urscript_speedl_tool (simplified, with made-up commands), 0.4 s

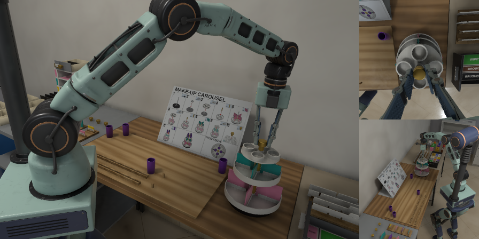R 294 381 733, 0 100 0, 95 0 -30, 28. Base. Camera 639, 2 40 91, 100 -5 0

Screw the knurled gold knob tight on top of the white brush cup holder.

speedl(in_tool([-0.002, 0.003, 0.000, -0.02, -0.01, 2.04]), a=5)
rq_move(253)
set_base([0.000, 0.000, 0.000])
